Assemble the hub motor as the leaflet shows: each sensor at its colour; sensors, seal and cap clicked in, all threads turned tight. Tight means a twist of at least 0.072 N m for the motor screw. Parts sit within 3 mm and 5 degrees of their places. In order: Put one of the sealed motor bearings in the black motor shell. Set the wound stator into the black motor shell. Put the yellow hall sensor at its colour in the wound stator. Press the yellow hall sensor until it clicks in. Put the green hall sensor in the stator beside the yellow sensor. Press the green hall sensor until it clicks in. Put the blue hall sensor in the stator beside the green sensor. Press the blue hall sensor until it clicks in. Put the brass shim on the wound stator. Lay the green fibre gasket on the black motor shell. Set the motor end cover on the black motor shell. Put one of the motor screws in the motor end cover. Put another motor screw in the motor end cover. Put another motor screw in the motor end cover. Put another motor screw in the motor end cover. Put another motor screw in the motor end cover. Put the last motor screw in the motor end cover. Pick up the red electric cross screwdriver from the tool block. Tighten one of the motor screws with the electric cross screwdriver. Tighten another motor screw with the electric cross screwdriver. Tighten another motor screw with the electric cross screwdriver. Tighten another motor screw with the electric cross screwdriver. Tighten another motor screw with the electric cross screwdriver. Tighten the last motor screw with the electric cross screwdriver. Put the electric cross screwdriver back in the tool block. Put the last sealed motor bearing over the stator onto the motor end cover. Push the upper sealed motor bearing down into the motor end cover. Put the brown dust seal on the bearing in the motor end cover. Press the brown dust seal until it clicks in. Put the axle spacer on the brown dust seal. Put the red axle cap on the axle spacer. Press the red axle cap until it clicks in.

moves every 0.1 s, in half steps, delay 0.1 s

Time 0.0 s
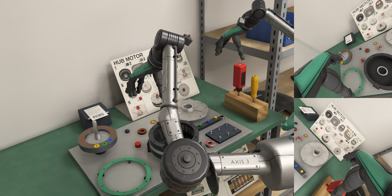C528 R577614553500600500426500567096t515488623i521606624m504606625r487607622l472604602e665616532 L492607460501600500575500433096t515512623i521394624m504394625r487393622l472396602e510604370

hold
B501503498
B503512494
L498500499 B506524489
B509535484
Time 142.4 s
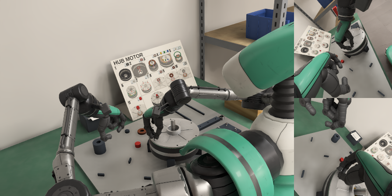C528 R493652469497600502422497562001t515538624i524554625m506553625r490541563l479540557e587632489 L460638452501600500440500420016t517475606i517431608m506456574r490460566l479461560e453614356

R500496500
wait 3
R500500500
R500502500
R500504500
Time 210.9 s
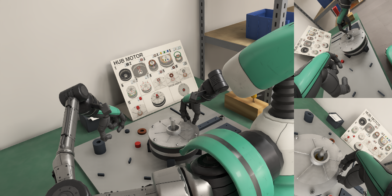C528 R528655494497600503434496575019t515530624i524564626m506564625r490540566l479539560e629614499 L460638452501600500440500420016t517475606i517431608m506456574r490460566l479461560e453614356

R503500500
hold
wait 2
Rt500505500i500494500m500495500
hold
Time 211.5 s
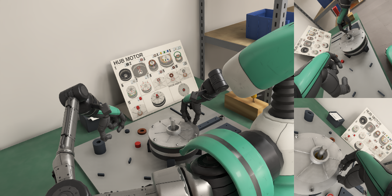C528 R528655494497600503434496575019t515530624i524564626m506564625r490540566l479539560e629614498 L460638452501600500440500420016t517475606i517431608m506456574r490460566l479461560e453614356

Rt500505500i499494500m500495500
Rt500505500m500496500
Rt500502499i499498499m500498499r500500499l500500499
Rt500501500i500499500m500498500r500499500l501500500
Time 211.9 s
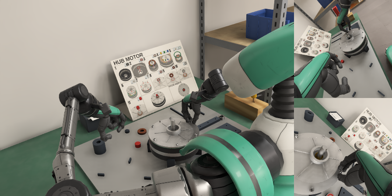C528 R528655494497600503434496575006t515536624i523557626m506558626r490540566l479539560e629614498 L460638452501600500440500420016t517475606i517431608m506456574r490460566l479461560e453614356

Rt500502499i500498499m500498499r500500499
Rr500500499l500500499
Rt500501500i501500500m500499500r500500501l500500501
Rt500501500i500500501r499500500l500500499
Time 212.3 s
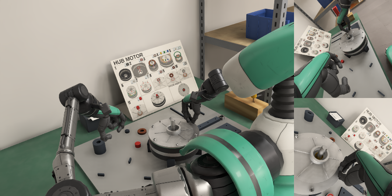C528 R528655494497600503434496575002t515538624i523555626m506556625r490540565l479539558e629614498 L460638452501600500440500420016t517475606i517431608m506456574r490460566l479461560e453614356

Rr500500499
Ri500499500m500499500r500500498l500501498
Rt500502500r500501498
Rt500501500
Rt500497500i500504500m500504500r500500501l501500500
R500498500t500493500i500508500m500508500l500500501
Rt500492500i500509500m500508500r500500502
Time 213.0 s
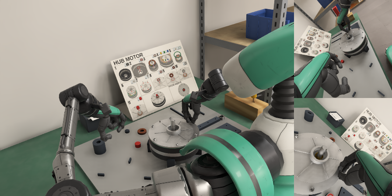C528 R528655494497600503434496575008t515536624i524558625m506559625r490540564l479540558e629614498 L460638452501600500440500420016t517475606i517431608m506456574r490460566l479461560e453614356

R501492498i500506500r500500502l500500501e500488500
R501482498
R500480500
R500490500l500499501
